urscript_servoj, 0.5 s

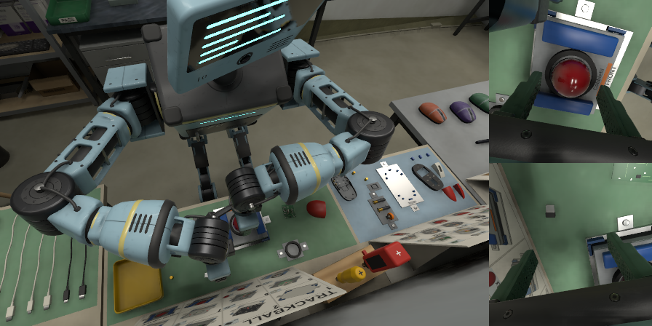R joints 136 31 -100 99 -80 85 -22, 524 -127 69, 0 0 -100, -100 1 0, 86. L joints 136 9 -95 98 103 -85 -2, 442 -36 82, -1 -1 -100, -100 1 1, 68. Torso joints 304. Base. Camera 638 -105 727, -50 17 -85, 29 96 3
servoj([2.3810, 0.5364, -1.7456, 1.7289, -1.3956, 1.4816, -0.3924]) # right
rq_move(56) # right
servoj([2.3784, 0.1507, -1.6557, 1.7117, 1.7940, -1.4807, -0.0351]) # left
rq_move(97) # left
set_torso([0.304])
set_base([0.000, 0.000, 0.0000])

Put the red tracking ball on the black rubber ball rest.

servoj([2.3798, 0.5362, -1.7463, 1.7282, -1.3959, 1.4810, -0.3931]) # right
servoj([2.3417, 0.1484, -1.6894, 1.7232, 1.7516, -1.4442, -0.0244]) # left
set_base([0.000, 0.000, -0.0002])
